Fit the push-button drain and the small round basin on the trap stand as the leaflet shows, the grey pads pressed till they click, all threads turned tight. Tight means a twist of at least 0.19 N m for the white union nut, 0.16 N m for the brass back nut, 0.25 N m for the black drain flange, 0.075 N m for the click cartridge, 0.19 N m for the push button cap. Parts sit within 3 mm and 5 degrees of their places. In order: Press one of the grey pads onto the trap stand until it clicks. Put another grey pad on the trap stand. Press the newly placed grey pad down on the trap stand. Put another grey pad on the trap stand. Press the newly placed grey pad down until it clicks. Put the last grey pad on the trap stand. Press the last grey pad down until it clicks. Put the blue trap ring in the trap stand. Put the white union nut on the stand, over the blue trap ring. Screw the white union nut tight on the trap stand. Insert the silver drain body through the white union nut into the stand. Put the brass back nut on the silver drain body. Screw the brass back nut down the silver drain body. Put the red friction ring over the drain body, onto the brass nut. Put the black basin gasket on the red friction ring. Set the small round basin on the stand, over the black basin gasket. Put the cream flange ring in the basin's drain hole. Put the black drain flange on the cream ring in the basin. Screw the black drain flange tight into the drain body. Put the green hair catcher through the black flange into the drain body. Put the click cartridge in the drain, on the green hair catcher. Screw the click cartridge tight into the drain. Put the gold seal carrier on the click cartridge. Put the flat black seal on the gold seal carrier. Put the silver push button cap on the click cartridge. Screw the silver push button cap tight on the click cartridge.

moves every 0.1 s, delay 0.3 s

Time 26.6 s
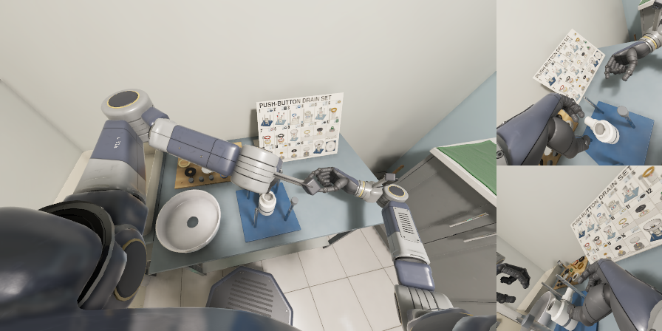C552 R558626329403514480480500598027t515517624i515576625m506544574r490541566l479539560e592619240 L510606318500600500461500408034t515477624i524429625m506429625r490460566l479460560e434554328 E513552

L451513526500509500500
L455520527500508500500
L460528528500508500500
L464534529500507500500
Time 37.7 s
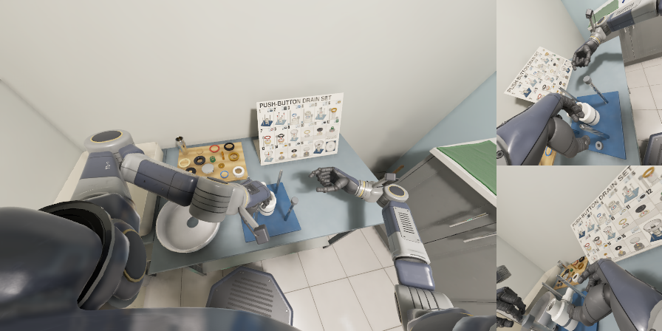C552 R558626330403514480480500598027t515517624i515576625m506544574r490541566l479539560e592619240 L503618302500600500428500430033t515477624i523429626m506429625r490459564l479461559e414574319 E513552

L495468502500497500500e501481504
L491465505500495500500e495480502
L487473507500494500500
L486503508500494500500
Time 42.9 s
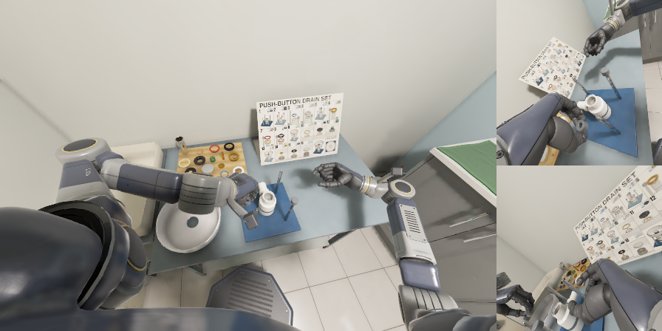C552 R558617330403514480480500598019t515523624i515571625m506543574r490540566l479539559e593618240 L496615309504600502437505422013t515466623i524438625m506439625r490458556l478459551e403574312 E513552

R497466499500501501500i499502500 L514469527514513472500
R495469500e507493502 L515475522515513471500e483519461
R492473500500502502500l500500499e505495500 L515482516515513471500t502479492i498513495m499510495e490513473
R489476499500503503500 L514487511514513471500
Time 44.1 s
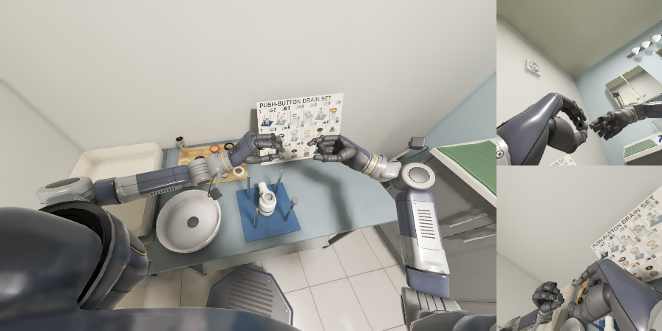C552 R543584331400504493493500600022t515521625i515572626m506543575r490540566l478539559e594618239 L519585330597520511481598489012t514466623i524439625m506439624r490457556l478459551e393588294 E513552

Lt503481493i498511496m500509496
Lt502485495i498509497m500507497
Li498510497
hold
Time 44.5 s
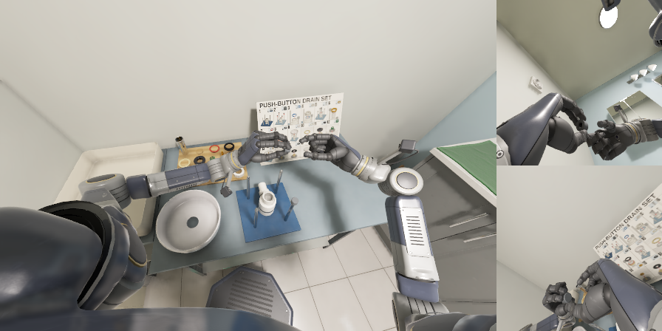C552 R538582331400499498498500600022t515521625i515572626m506543575r490540566l478539559e590621236 L523583331600500502500600500012t515466623i524438625m506439624r490457556l478459551e404595302 E513552

R500500500
R500501500
R500500499
hold
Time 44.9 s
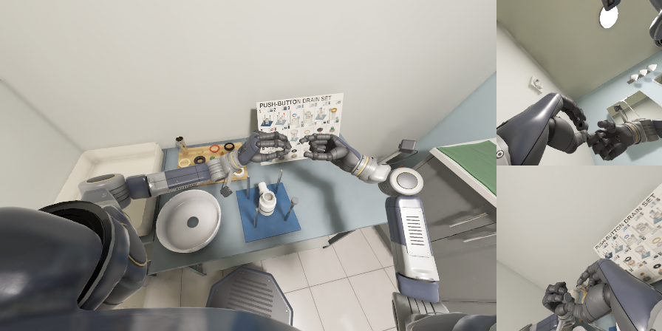C552 R538582331400499498498500600022t515521625i515572626m506543575r490540566l478539559e590621237 L523583331600500502500600500013t515467624i524438625m507439624r490457556l478459551e404595302 E513552

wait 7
R499499498
hold
hold
hold
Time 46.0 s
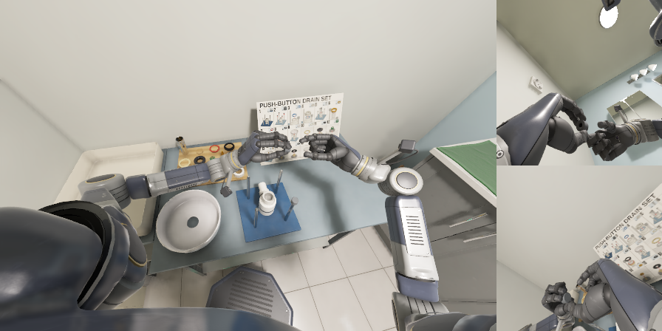C552 R538582331400499498498500600022t515521625i515572626m506543575r490540566l478539559e590621237 L523583331600500502500600500013t515467624i524438625m507439624r490457556l478459551e404595302 E513552

R490499498
R480499497
R478500497500501499500
R481500497
R485499497500500500500
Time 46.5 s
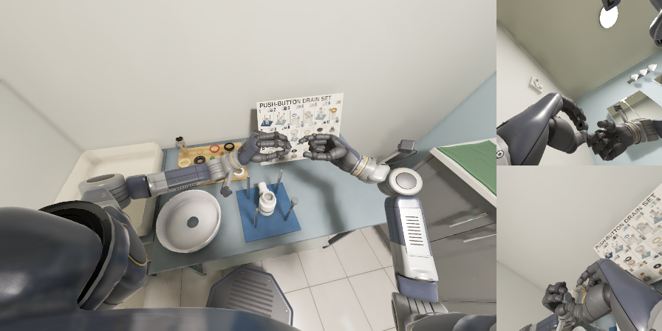C552 R536582331400499498498500600022t515521625i515572626m506543575r490540566l478539559e589621237 L523583331600500502500600500013t515467624i524438625m507439624r490457556l478459551e404595302 E513552

R489499498
R494500499
hold
hold
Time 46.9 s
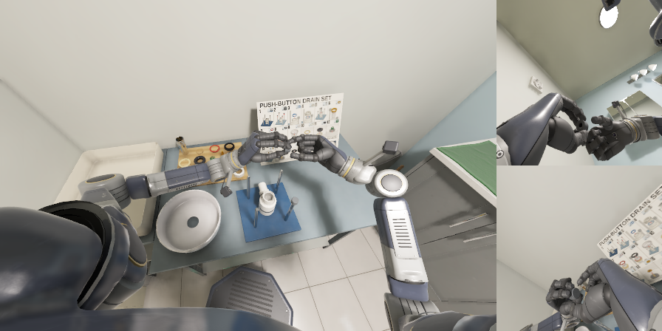C552 R528582330400500498498500600022t515521625i515572626m506543575r490540566l478539559e587623237 L523583331600500502500600500013t515467624i524438625m507439624r490457556l478459551e404595302 E513552

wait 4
Rt500510500i500491500
Rt500504499i500496499
Rt501513497i502487497m500500498r500500498l501500499
Rt500505500i500494500m500500499r499500500l501500500
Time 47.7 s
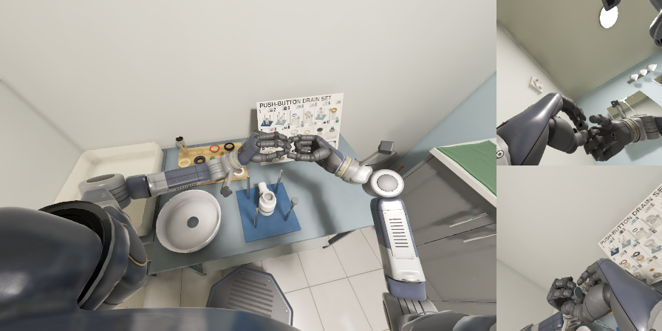C552 R527582330400500498498500600022t515521625i515572626m506543575r490540566l478539559e586623237 L523583331600500502500600500013t515467624i524438625m507439624r490457556l478459551e404595302 E513552

Rt500502501i500498501
Rt500502499i500497499r499500500
Rt501514495i502486494m500500498r500500497l500500498
Rt502523491i504477490m500500497
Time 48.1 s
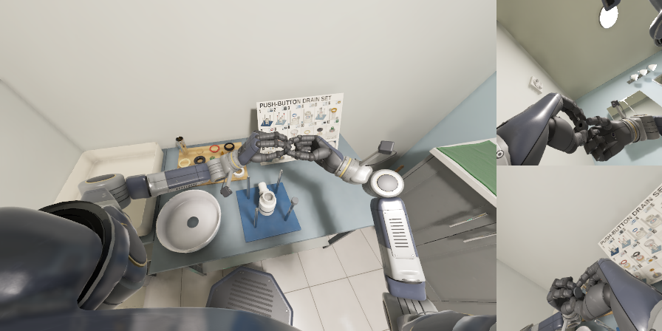C552 R527582330400500498498500600008t515530623i516564625m506543573r490540565l479539559e586623237 L523583331600500502500600500013t515467624i524438625m507439624r490457556l478459551e404595302 E513552

Rt502523491i504477491l501500497
Rt502525491i504476491m500500497r500500497l501501498
Rt502524491i504476490m500500497l501501498
Rm500500497r500500497l500500498
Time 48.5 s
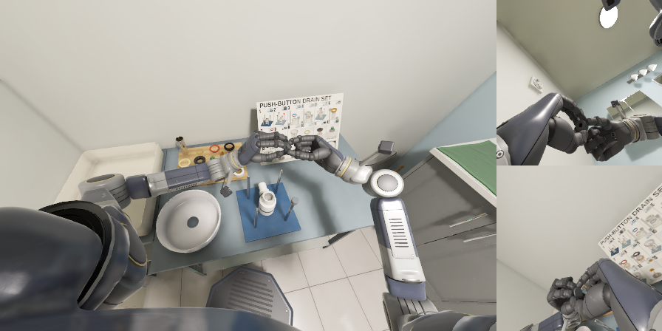C552 R527582330400500498498500600006t516532623i516562624m506544571r490540564l479539557e586623237 L523583331600500502500600500013t515467624i524438625m507439624r490457556l478459551e404595302 E513552

Rm500500497r500500497l500500498
Lt501492498i499505499m500504498
Rm500500497r500501497l500501498 Lt501500500i500500501m500501500
Lt500501500i500498500m500499500
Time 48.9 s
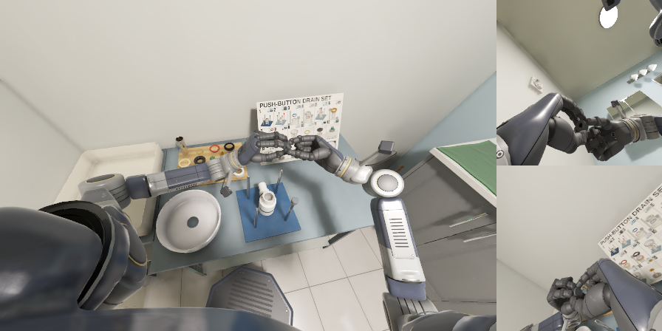C552 R527582330400500498498500600006t516532623i516562625m506544568r490540561l479540555e586623237 L523583331600500502500600500013t515467624i524439625m507439624r490457556l478459551e404595302 E513552

Lt500502500i500497500m500497500
Rm500501498r500501498l500501498 Lt500503500i500496499m500496500
Lt500508500i500492500m500492500r500501502l500501501
Lr501503503l501503503
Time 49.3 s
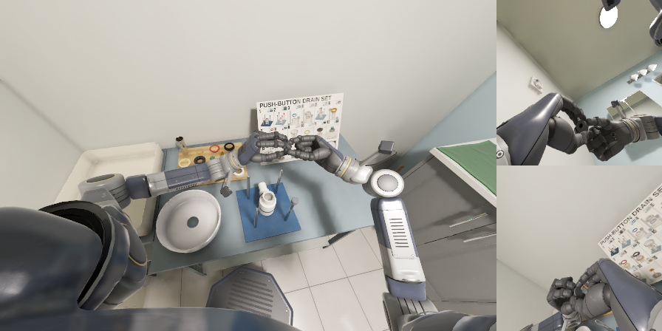C552 R527582330400500498498500600006t515532623i516562625m507544565r490541558l478541552e586623237 L523583331600500502500600500017t515469624i524437626m507438625r490457556l478459551e404595302 E513552

Rr500502499 Lm500495500r500502506l501502505
Lr500501504
Lr500500503
Lr500500502l500499503
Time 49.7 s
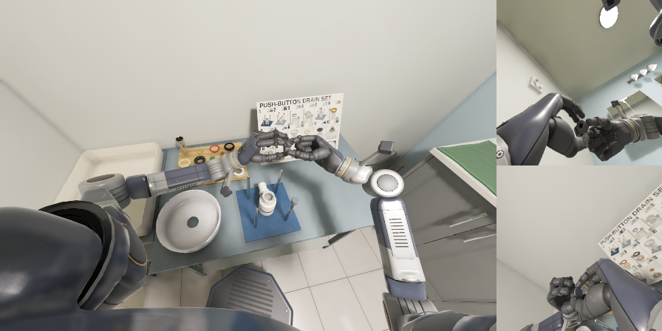C552 R527582330400500498498500600006t515532623i516562624m507545563r490542556l478542551e586623237 L523583331600500502500600500032t515476624i524429626m507430625r490460558l478461553e404595302 E513552

Lm499499501r500500502
Lr500500502l500500503
Lr500500502
Lr500500502
L494500499r500500502
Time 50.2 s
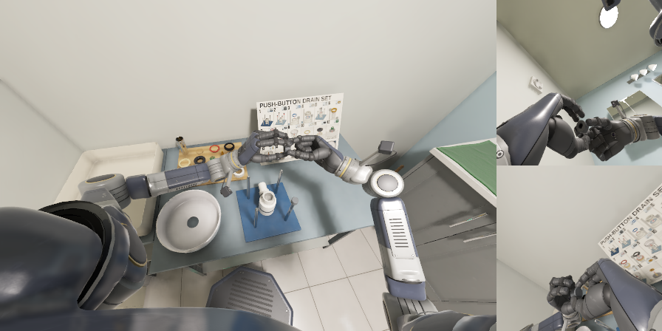C552 R527582330400500498498500600006t514532623i516562624m507545563r490543556l478542551e586623237 L523583331600500502500600500034t514478624i524429626m507429625r490460563l479460558e404595302 E513552

L483500499
L476500501499498504500e479485490
L473500506496494511500e471474486
R499501500503497494500e512492507 L472502512494491518500
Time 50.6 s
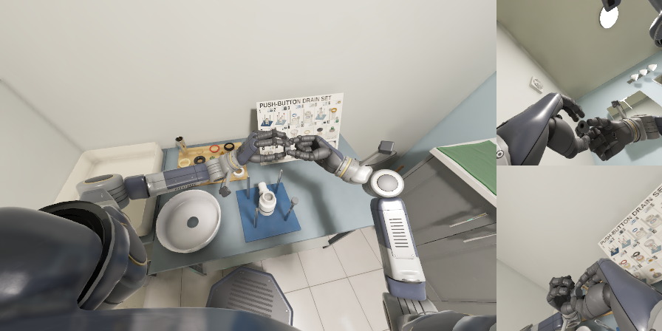C552 R527582330400500498498500600006t514532623i516562624m507545563r490543556l478542551e586623237 L521583331600500502500600500034t515478624i524429626m506428626r490460566l478461559e403595301 E513552

R500505503508493483500 L472503517492488523500
R501507506511490476500 L476507519491487525500
R501508506512489475500 L480511519491487524500
R500508506512489474500t505524491 L486517518492488522500
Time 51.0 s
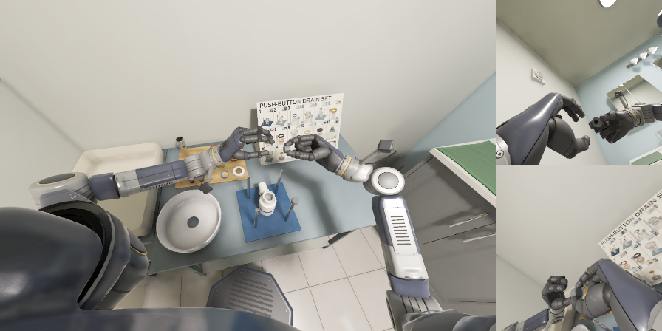C552 R527583331400507495495497600006t514532623i516562624m507545563r490543556l478542551e588622238 L509585336597521512480598492034t515478624i524429626m506428626r490460566l478461559e392585295 E513552

R499508505512489474500e521467529 L493523516493490520500
R498508504512488474500e518467527 L499528514494491517500
R498508504512488474500e513468526 L504533513495492515500
R498508504512489474500e509470525 L507536512495492514500
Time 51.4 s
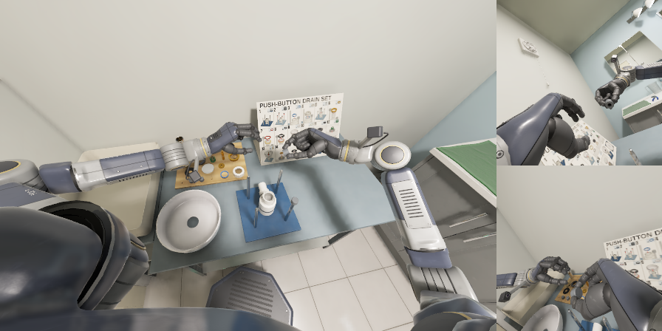C552 R527589333413547484474485596006t515532623i516562624m507545563r490543556l478542551e600610251 L500593345580555524451583473034t515478624i524429626m506428626r490460566l478461559e383567290 E513552

R498509504512489474500e506470524 L508537512495492514500
R497510503513489474500e503471523 L508537513495493514500
R497510503513489475500e501472521 L508537513496493514500
R497510503512489475500e499473520 L508537513496492515500
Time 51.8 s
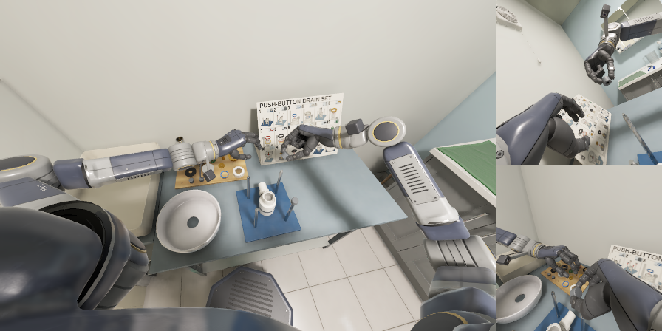C552 R527594335442580482451484586006t516532623i516562624m507545563r490543556l478542551e606595262 L502609351561574527437567460034t515478624i524429626m506428626r490460566l478461559e386568294 E513552

R497511502511490476500e497475519 L508537512495492515500
R497514501509491480500e497482514 L506528509496494511500
R498518501507493486500 L503512504
R499521500505496491500
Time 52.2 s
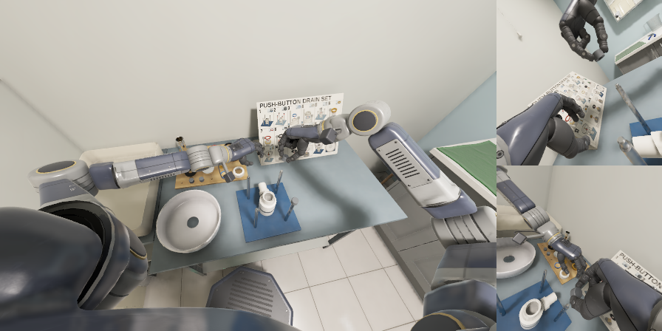C552 R528600338480598492432492573006t516532623i516562624m507545563r490543556l478542551e607583271 L505626357540587527430549448034t515478624i524429626m506428626r490460566l478461559e393579300 E513552

R499523498 L500499498
R499519498501500499500
hold
hold
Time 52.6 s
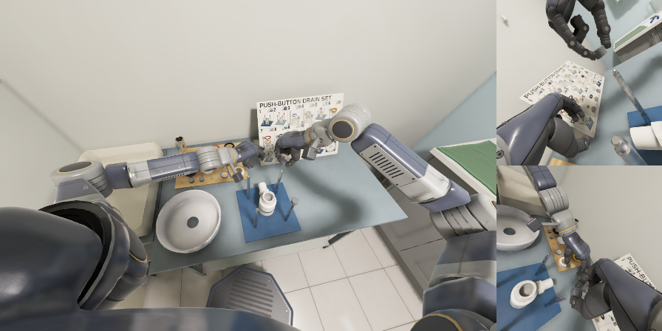C552 R528608339500600500425500567006t516532623i516562624m507545563r490543556l478542551e606579275 L505632359533591526429542444034t515478624i524429626m506428626r490460566l478461559e398584303 E513552

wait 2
Rt502524491
R500500499
L501499498
hold
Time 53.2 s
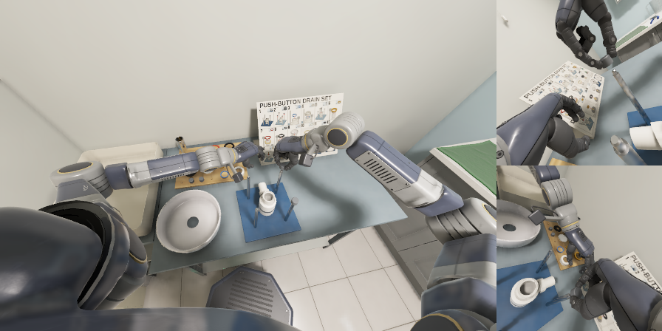C552 R528612339500600500426500567006t516532623i516562624m507545563r490543556l478542551e605582274 L506632359533591526429542444034t515478624i524429626m506428626r490460566l478461559e398584303 E513552

hold
hold
hold
hold
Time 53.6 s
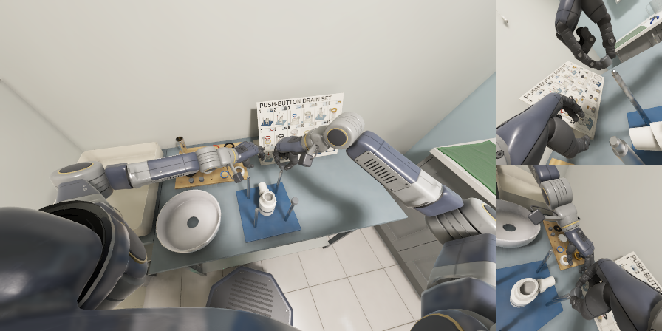C552 R528612339500600500426500567006t515532623i516562624m507545563r490543556l478542551e605582274 L506632359533591526429542444034t515478624i524429626m506428626r490460566l478461559e398584303 E513552

hold
R501503498
R501507497
R501508497
R501507498
R500505499
R500504499
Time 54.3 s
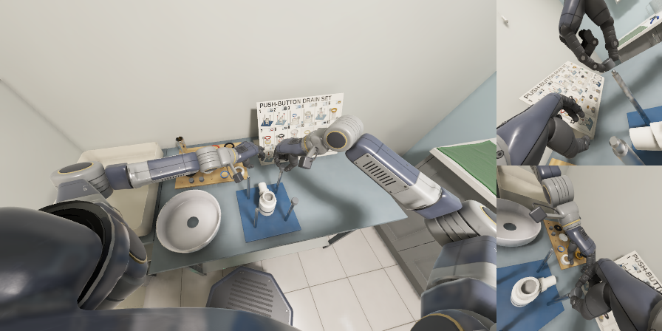C552 R528614338500600500426500567006t515532623i516562624m507545563r490543556l478542551e605583274 L506632359533591526429542444034t515478624i524429626m506428626r490460566l478461559e398584303 E513552

hold
R500501499
hold
hold
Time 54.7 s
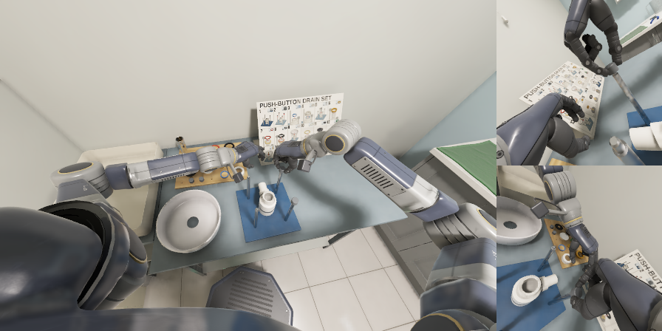C552 R528617338500600500426500567006t515532623i516562624m507545563r490543556l478542551e605585273 L506632359533591526429542444034t515478624i524429626m506428626r490460566l479461559e398584303 E513552

hold
hold
hold
R500502499t504528488i505472487
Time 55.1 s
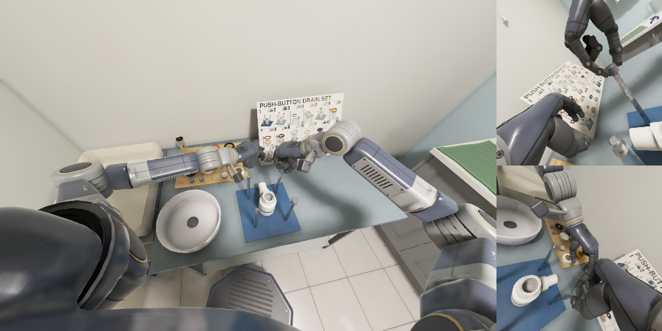C552 R528617338500600500426500567006t515532623i516562624m507545563r490543556l478542551e605585273 L506632359533591526429542444034t515478624i524429626m506428626r490460566l479461559e398584303 E513552

R500505499e501500499
R501507499t505530487i506470486
R501508499i506470486
R501510499
R502509500
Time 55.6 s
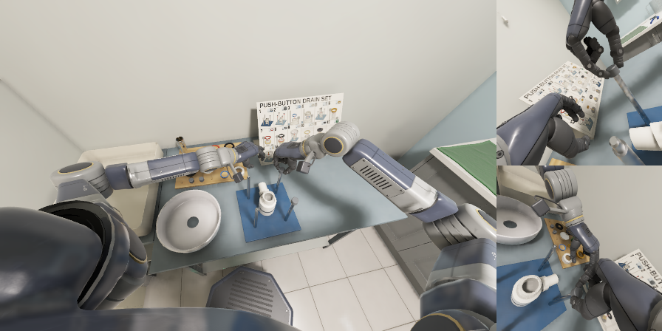C552 R528618338500600500426500567006t515532623i515562624m507545563r490543556l478542551e605585273 L506632359533591526429542444034t515478624i524429626m506428626r490460566l478461559e398584303 E513552

R504507501t498526488
R504506501
hold
hold
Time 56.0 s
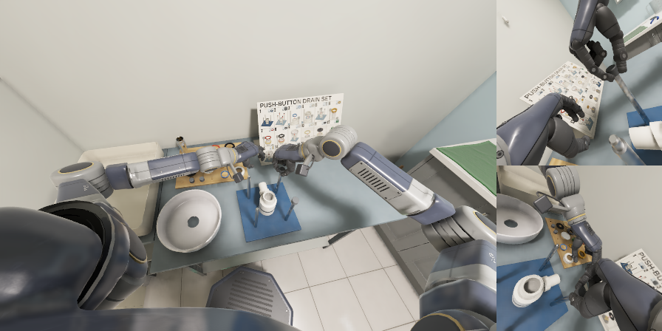C552 R527620338499600500425499567001t521536622i516559624m507545563r490543556l478542551e606586272 L506632360534590526429543444034t515478624i524429626m506428626r490460566l478461559e398584304 E513552

Rt496524490i505473487
hold
hold
R504504501t497512496i502486495
R504502501t500501500i499500500
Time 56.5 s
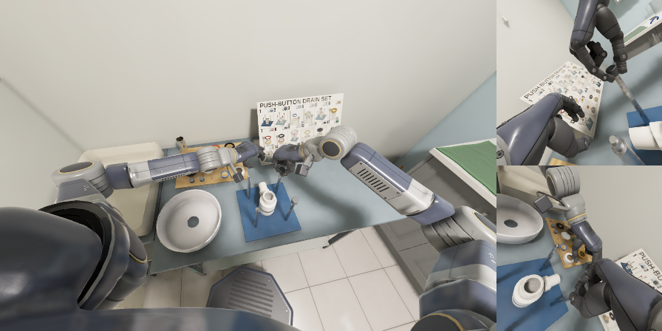C552 R527620338499600500425499567001t521536622i516559624m507545563r490543556l478542551e605586273 L506632360534590526429543444034t515478624i524429626m506428626r490460566l479461559e398584304 E513552

R504501501t500499500i499502500
R503500500t500500499i499500500
Rt499499499i500500499
Rt498498500i500501500
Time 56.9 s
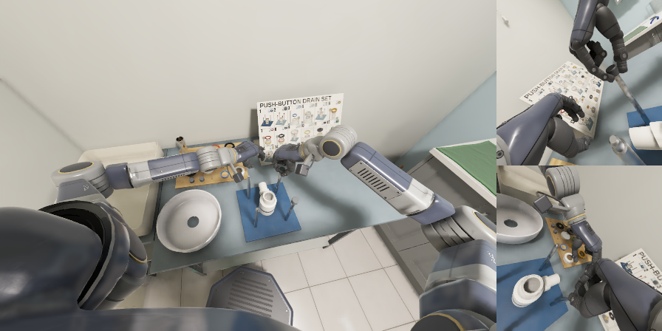C552 R527620338500600500426500567003t521535623i516561624m507545563r490543556l478542551e605586272 L506632360534591526429543444034t515478624i524429626m506428626r490460566l478461559e398584304 E513552

Rt496490501i500508500m500500502r500498504l500499503
R501499499t494488502i500510501m500499507
Rt494490501i499509500m500499509r500498507l501498506
Rt496496501i499503501r500500504l500499503
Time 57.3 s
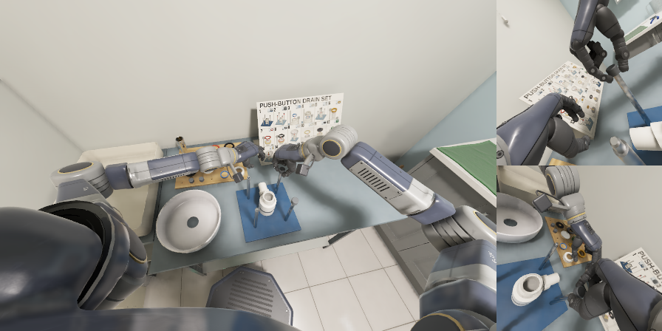C552 R528620338500600500426500567007t521532623i516563624m507545563r490543556l478542551e605586272 L506632359533591526429542444034t515478624i524429626m506428626r490460566l478461559e398584303 E513552

Rt499500500m500500505r500500503
Rt500501500i500498500r500500502l500500502
R500496499
R500492499i500499500r500500502
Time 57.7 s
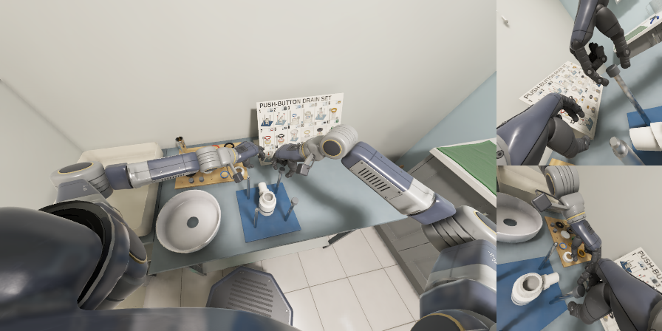C552 R528620338500600500426500567022t515522624i515573625m507543572r490541562l478540556e605586272 L506632359533591526429542444034t515478624i524429626m506428626r490460566l479461559e398584303 E513552

Rr500500502l501500502
hold
Rr500499501
hold
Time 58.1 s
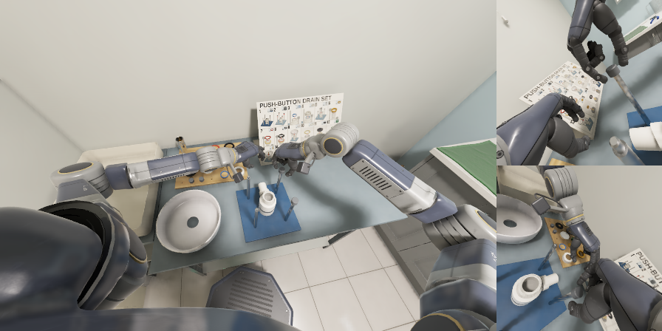C552 R528618338500600500426500567020t515523624i515571625m507543574r490541564l478540558e605585272 L506632359533591526429542444034t515478624i524429626m506428626r490460566l478461559e398584303 E513552

Rl500499500
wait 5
R500489499
R500481499t500503500i500495500
R500486498t500504500i500494500
Ri500494500
Rt499504500i500494500
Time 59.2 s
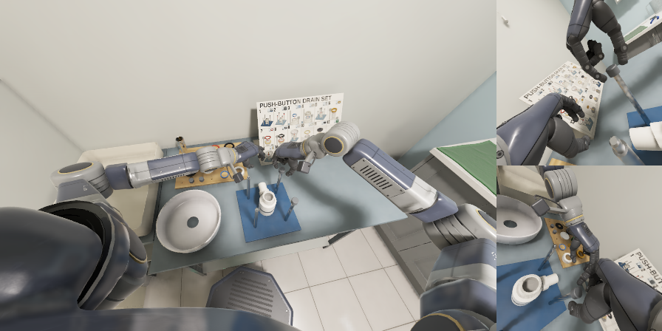C552 R528617338500600500426500567020t515522624i515572626m507543574r490540566l479539559e605584273 L506632359533591526429542444034t515478624i524429626m506428626r490460566l478461559e398584303 E513552

Rt500503500i501494500
Rt500503500i501494500
Rt500504500i501494500
Rt500504500i500494500
